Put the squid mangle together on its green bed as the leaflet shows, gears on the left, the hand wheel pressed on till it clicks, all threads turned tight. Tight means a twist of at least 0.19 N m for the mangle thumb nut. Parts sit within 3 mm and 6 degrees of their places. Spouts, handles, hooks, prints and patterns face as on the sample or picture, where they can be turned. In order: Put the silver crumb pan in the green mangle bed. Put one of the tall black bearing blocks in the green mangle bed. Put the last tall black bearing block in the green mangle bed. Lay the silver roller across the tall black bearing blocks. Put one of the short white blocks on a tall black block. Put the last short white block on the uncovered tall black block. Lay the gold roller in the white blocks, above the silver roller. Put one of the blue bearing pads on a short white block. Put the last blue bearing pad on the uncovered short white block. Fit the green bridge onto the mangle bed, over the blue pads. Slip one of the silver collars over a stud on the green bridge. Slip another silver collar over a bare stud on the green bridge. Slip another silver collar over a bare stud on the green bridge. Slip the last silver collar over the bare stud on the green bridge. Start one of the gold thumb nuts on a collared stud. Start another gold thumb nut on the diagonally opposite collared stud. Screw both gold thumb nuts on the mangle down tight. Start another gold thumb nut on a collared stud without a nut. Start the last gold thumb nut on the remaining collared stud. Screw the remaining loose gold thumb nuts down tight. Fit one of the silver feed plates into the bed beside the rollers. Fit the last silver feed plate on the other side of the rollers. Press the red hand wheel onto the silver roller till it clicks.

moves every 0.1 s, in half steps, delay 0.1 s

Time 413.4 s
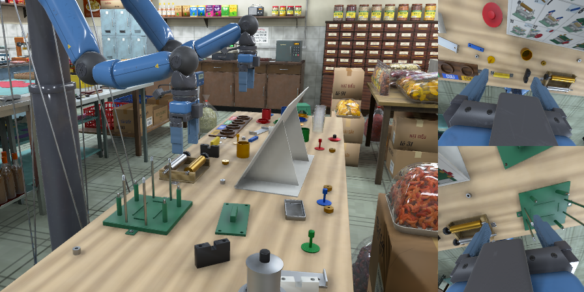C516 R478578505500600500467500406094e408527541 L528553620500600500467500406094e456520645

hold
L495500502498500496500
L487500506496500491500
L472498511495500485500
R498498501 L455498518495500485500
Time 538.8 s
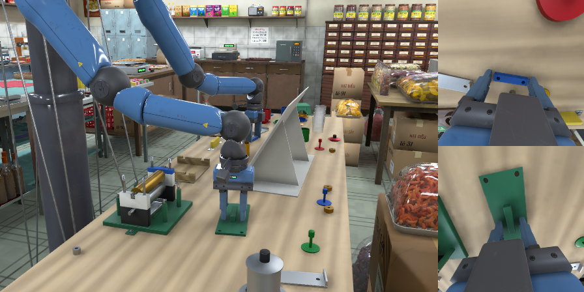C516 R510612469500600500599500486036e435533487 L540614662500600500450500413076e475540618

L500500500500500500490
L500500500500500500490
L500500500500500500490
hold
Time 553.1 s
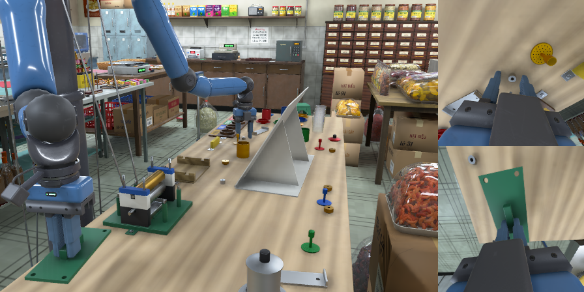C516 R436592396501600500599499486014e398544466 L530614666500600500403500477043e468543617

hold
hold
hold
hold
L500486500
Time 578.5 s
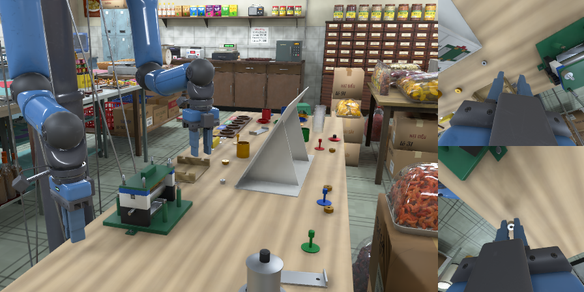C516 R426606433500600500569500427015e381538498 L488586516500600500415500447031e443537582

L551544555502474499500
L542536546500478500500
L532528536499482498500
L521520525500488497500
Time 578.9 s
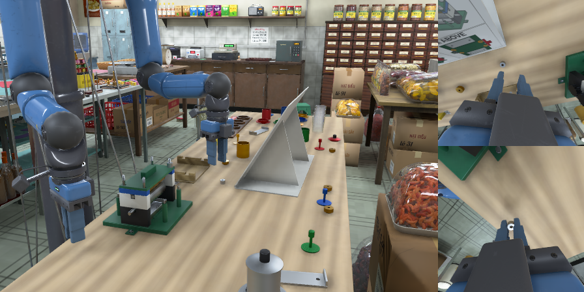C516 R426606433500600500569500427015e381538498 L501597530499600500430500429031e443537585

L512510513502494499500
L506504505
hold
hold
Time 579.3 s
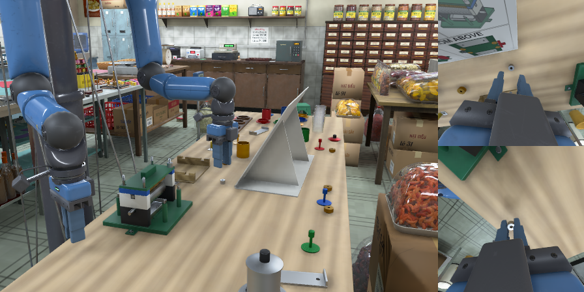C516 R425606433500600500569500427015e381538498 L504600534500600500434500425031e443537585

hold
L500512500
L500528500
L501546502
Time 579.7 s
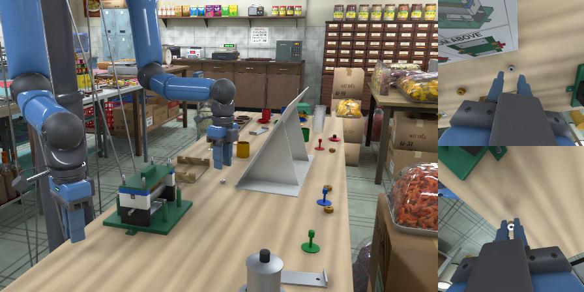C516 R425606433500600500569500427015e381538498 L504602534500600500434500425031e444537585

L503556500
L501548502
L500530500
L500514500
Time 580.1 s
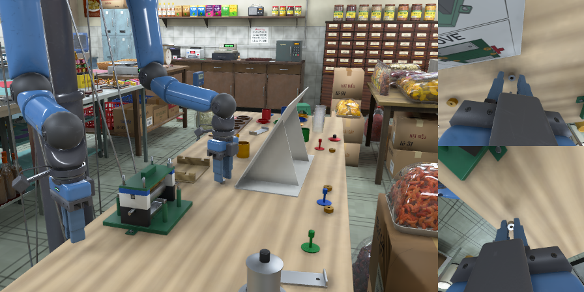C516 R426606433500600500569500427015e381538498 L505613534500600501434500425031e445537584

L500504500
hold
hold
L500500500500500500468
hold
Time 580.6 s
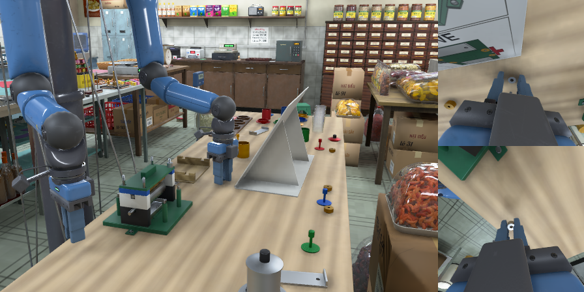C516 R425606433500600500569500427015e381538498 L505614534500600500434500425031e445537584

hold
hold
hold
hold
